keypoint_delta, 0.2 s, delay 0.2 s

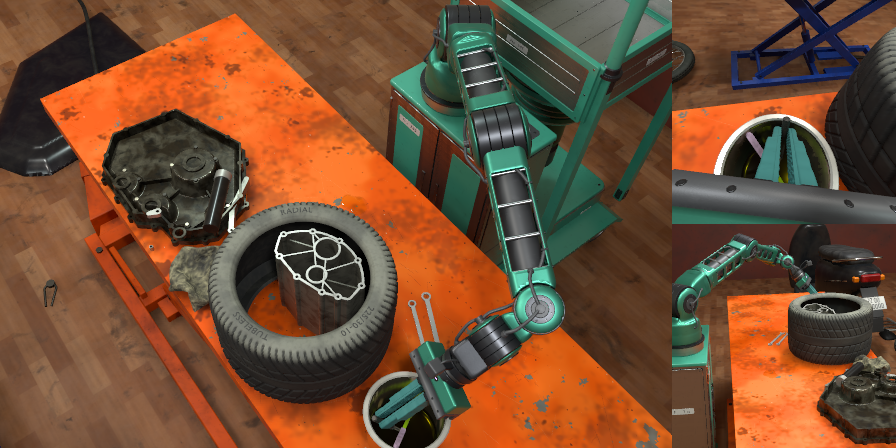R 99 1258 466, -63 75 -21, -31 0 95, 10. Camera 1395, 0 81 59, 100 -1 0

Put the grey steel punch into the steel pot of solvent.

R502516501511505491503505514
